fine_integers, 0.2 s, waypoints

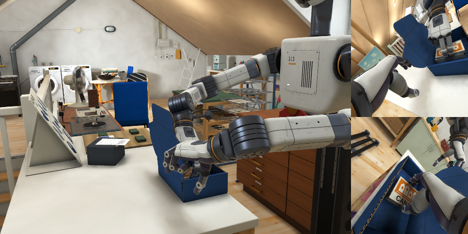R 620 69 893, 18 0 -98, 0 100 0, 67, tips 15 5 125, 23 88 125, 6 88 125, -10 43 56, -22 41 51. L 711 247 958, 21 -35 -91, -46 79 -41, 72, tips 15 -3 125, 24 -90 126, 6 -91 125, -10 -40 66, -22 -39 59. Base. Camera 973 883 1264, -35 -91 -22, -93 36 -3
61978,6895,89294,-3,29643,0,6745,1506,518,12466,2338,8764,12540,621,8762,12505,-991,4281,5561,-2171,4132,5079,71079,24666,95823,-7721,28686,-6080,7222,1465,-317,12462,2380,-9009,12568,636,-9067,12520,-982,-4015,6611,-2154,-3922,5949,0,0,0

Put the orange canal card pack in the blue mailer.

61993,6893,89111,3,29663,26,5252,1758,5027,11477,2221,6490,12273,598,6324,12000,-1001,4303,5523,-2132,4133,5086,71106,24805,95723,-7724,28687,-6082,7227,1470,-326,12464,2378,-9028,12567,633,-9085,12522,-983,-4018,6592,-2154,-3959,5961,0,-8,1
